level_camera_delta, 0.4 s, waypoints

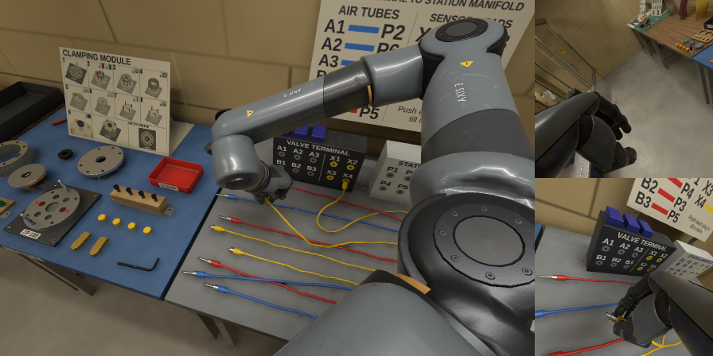R -4 497 385, -13 99 5, 79 7 61, 7, tips 16 34 123, 24 57 125, 6 58 124, -14 43 57. L -542 104 -218, -1 100 0, 99 1 -14, 22, tips 16 -28 124, 25 -66 124, 6 -66 124, -13 -40 66. Base. Head -35 48. Camera 614, 0 74 67, 100 0 0

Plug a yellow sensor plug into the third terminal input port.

R553497482497534503493t504525490i499485494m500489495r500500500 L500500500500502500501t500500500i500500500m500500500r500500499 B500500500 E501501
